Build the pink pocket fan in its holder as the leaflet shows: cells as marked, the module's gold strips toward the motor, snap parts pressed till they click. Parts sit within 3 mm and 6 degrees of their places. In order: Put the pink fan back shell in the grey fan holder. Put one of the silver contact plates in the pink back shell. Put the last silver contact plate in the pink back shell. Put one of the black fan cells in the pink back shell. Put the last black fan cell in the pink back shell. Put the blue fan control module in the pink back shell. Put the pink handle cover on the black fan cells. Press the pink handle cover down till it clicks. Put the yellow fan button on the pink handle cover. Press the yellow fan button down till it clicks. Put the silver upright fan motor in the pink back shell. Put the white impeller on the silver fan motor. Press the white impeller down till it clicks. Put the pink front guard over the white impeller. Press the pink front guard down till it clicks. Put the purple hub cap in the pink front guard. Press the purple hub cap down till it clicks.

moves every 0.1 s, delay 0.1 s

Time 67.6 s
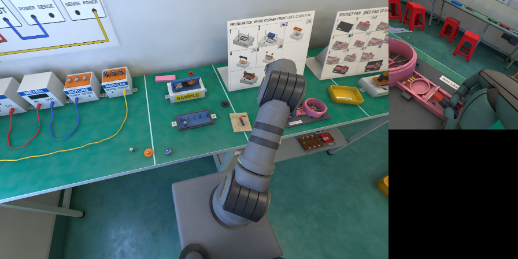C558 R607646363535593512528502404001t515528591i516546592m505538554e550569318

R499500500498500510500
R500501501497500514500
R501501501496500516500
R501501500496500517500
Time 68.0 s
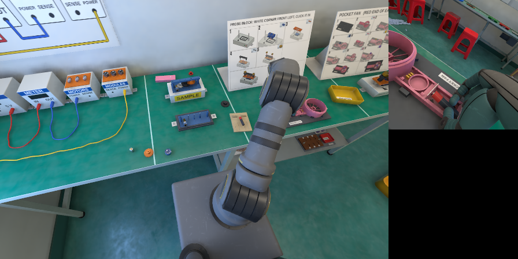C558 R606647363526596511528503404001t515528591i516546592m505538554e553570318

R501500500496499516500
R500499500497499514500
R500499500498500509500
hold
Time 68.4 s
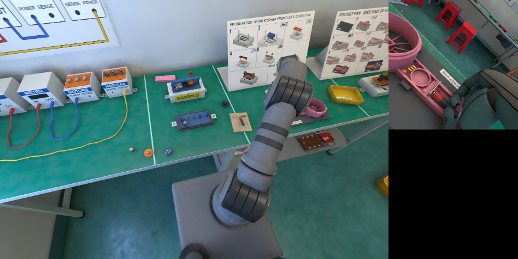C558 R605647363507600506527504404001t515528591i516546592m505538554e557575319

hold
hold
hold
Rt499503499i500497499
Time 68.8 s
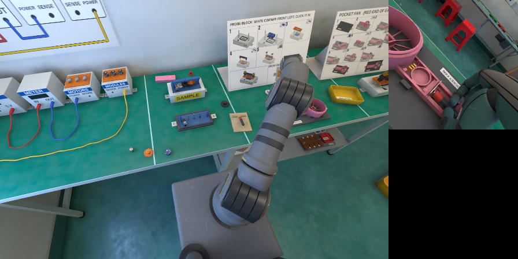C558 R605647363503600505527504404001t516528591i516546592m505538554e559576319

Rt500501500i500499500
Rt500499500i500501500
Rt500498500i500502500
Rt500497500i500503500
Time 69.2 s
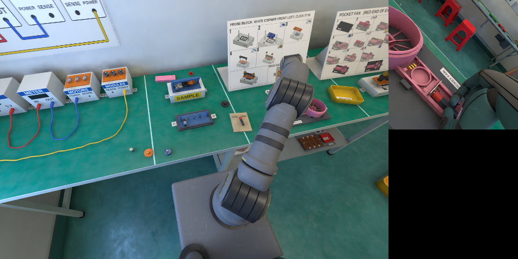C558 R605647363503600505527504404002t515527591i516546592m505538554e559576319

Rt499496500i499507500m500499503
Rt499499499m500499505
Ri499504499m500499506
R500499500t500502499m500500505
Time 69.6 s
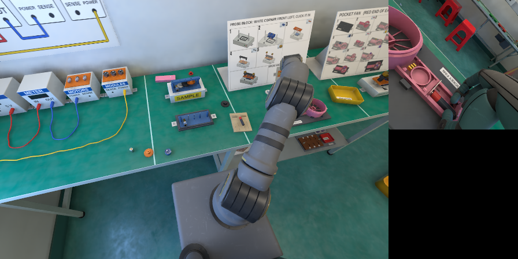C558 R605647363503600505527504404007t515524591i515552592m505537557e559576319

R500496500t500501500m500500502
R500490500m500500502
R500480500
R499470500499500501500
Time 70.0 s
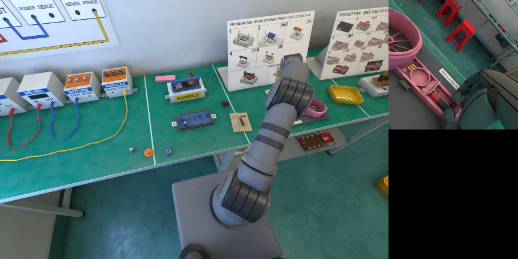C558 R605646363503600505527504404006t515526590i515553591m505537561e558575319

R496461500497500501500
R493460499496500502500e499495497
R493467499496500502500
R495478499497500502500
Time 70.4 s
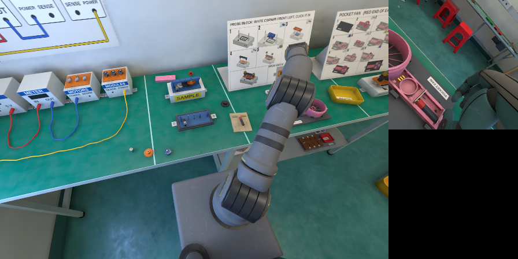C558 R604634363502600503527502404006t515526591i515553591m505536562e557573318

R498489500
hold
hold
hold
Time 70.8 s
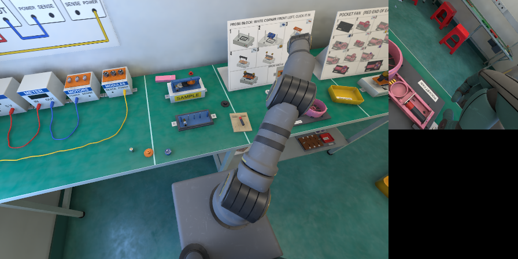C558 R603628362500600501527501404006t515526591i515553591m505536562e557573318

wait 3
B497497500
B490488500
B480476500
B471465500
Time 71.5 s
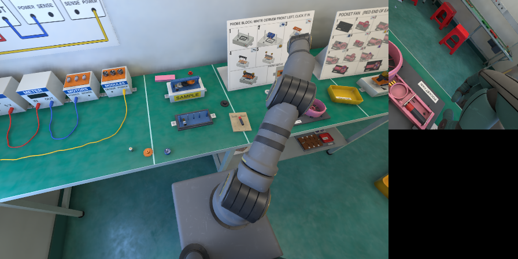C558 R604628362500600500527500404006t515526591i515553591m505536562e559573317

B465458500
B463457500
B467461500
R499499500 B474470501
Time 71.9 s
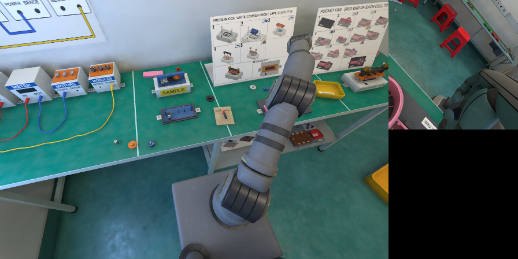C557 R602625365500600500529500404006t515526591i515553591m505536562e558569319

B484481501
hold
hold
hold
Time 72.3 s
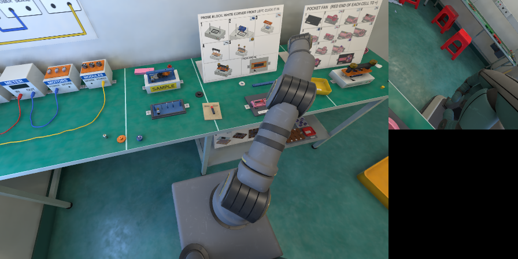C557 R601626366500600501528501404006t515526591i515553591m505536562e556570321

hold
hold
R492500500500496500500
R482500501500491500500
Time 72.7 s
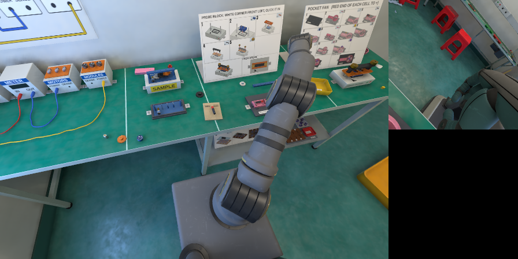C558 R603628362500600500527500404006t515526591i515553591m505536562e557573317

R465499502500481500500
R451499503500474500500
R438499503500467500500
R432500503500464500500
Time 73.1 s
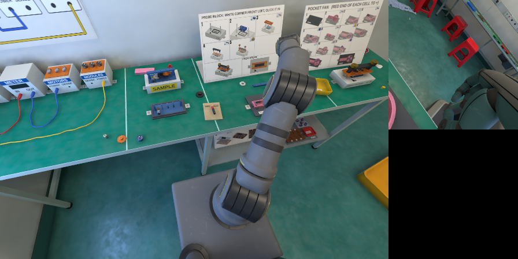C558 R593628362500600500545500410006t515526591i515553591m505536562e551565313

R430499503500462500500
R430499503499462500500
R430499503499462500500
R430500503499463500500
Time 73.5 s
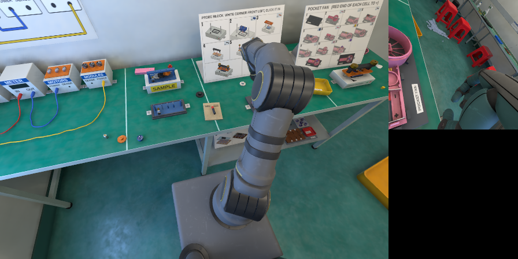C558 R569628364500600501579500439006t515526591i515553591m505536562e540555304

R430500503500463501500
R431500503500463501500e487491483
R433500503500463501500
R438500503500466500500
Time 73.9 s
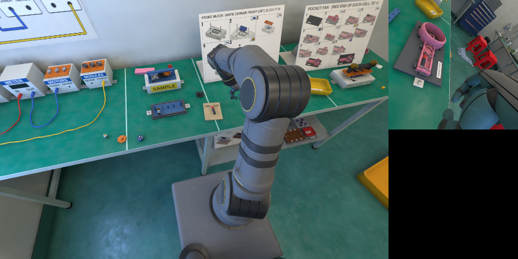C558 R545628365500600500598500479006t515526591i515553591m505536562e533550297

R450500503500473500500
R466499502500482500500
R482500501500490501500
hold
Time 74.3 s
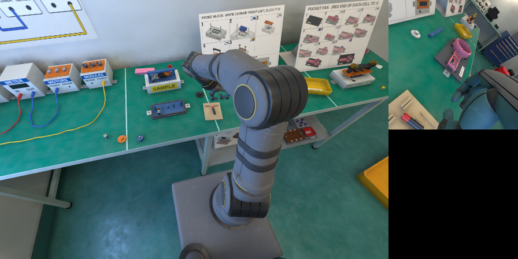C558 R526628366501600500599499514006t515526591i515553591m505536562e530549294

hold
hold
hold
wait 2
R502500501
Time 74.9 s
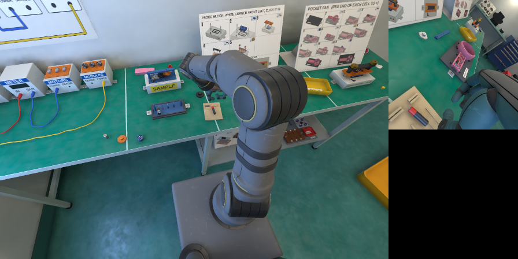C558 R524628366500600500598500518006t515526591i515553591m505536562e529549294

hold
hold
hold
hold
R500506501
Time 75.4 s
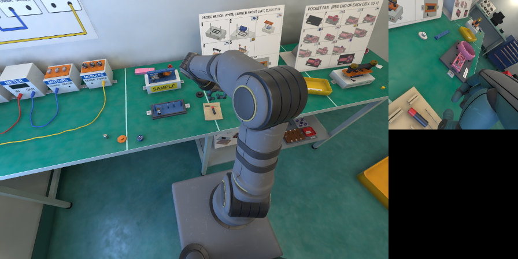C558 R525629366500600500598500518006t515526591i515553591m505536562e529549294

R499515502
R498530504500498500500
R498541506
R498544505500498500500
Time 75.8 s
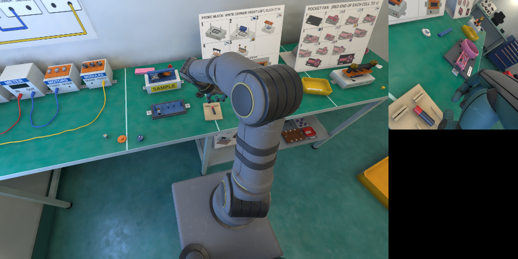C558 R524635367500600500598500519006t515526591i515553591m505536562e529550296

R499539503
R500528501500499500500
R500518500
R500509500
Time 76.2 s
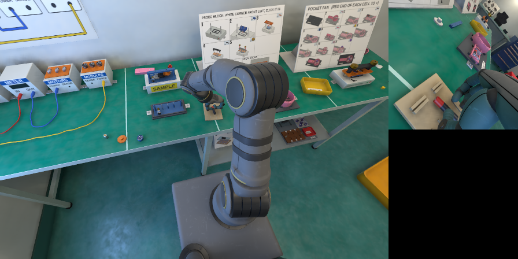C558 R524648368500600500598500520006t515526591i515553591m505536562e528554304

hold
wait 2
Rt500502500i500497500
Rt500504500i501495500
hold
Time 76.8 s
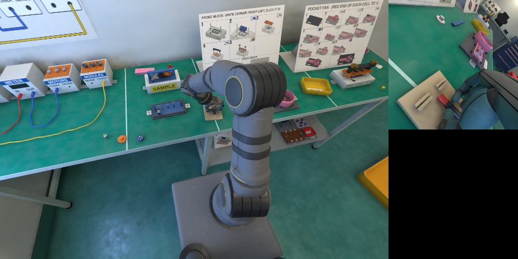C558 R524649368500600500598500521006t515526591i515553591m505536562e528555305

Rt500503500i501495500
Rt500502500i500495500
Rt500502500i500495500
Rt500500499i500499499
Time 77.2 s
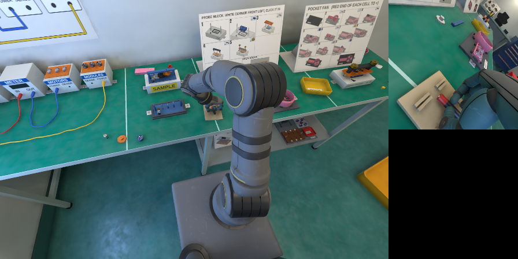C558 R524649368500600500598500521001t515529591i516548592m505536562e528555305

Rt501502497i501497497m500500498
Rm500500497
R500496500t501505498i501495498
R500491501m500500497
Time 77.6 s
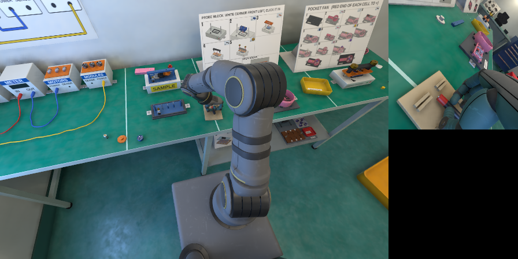C558 R524649368500600500598500521001t515528590i516547591m505536560e528555305

R500480501t500505499i500496499m500500497
R501470501
R501460500
R501456500i501496498m500500498
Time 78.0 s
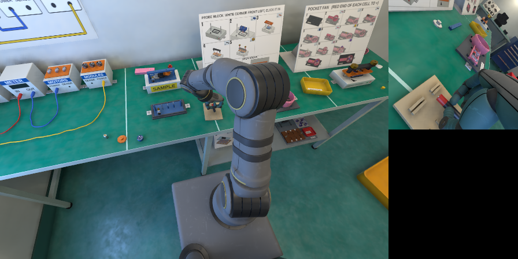C558 R524644368500600500598500520001t515528591i515547592m505537557e528553302

R500461500
R500471500
R500483501
hold
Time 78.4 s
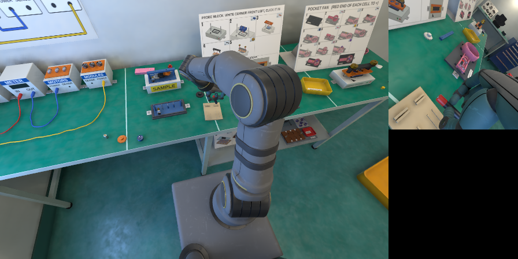C558 R524630368500600500598500521001t515529591i516547592m505537555e529550296

hold
hold
hold
R506500501501496500500
R512500502502491501500
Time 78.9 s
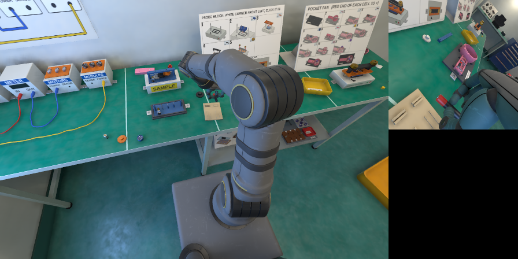C558 R524628368500600500598500521001t515529591i516547592m505537555e529549295

R524500503504482502500
R533500505506474503500
R541500506507467504500
R544500506507464505500
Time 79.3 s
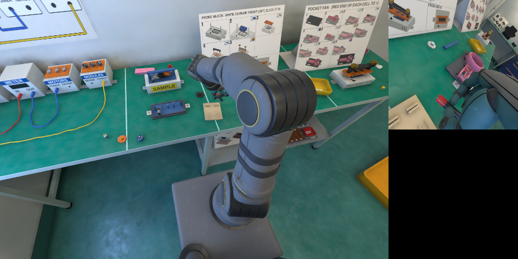C558 R530629369498600504593501538001t515529591i516547592m505537555e530547288

R544500506507465505500
R541500506506468506500
R536499506505471505500
R532498506504476505500
